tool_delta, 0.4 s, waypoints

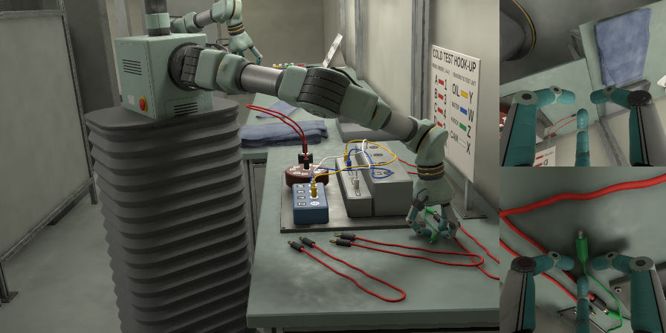R 408 557 1146, 13 99 -2, -35 6 93, 29, tips 0 -23 133, 19 11 132, -19 11 133. L -24 240 1987, 19 97 17, -21 -13 97, 25, tips 0 21 133, 18 -11 133, -18 -10 132. Base. Camera 561, -2 29 96, 100 8 0

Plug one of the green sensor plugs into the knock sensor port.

R498498479500500500501t500500500i500500500m500500500 L500500500500500500501t500501500i500500500m500500500
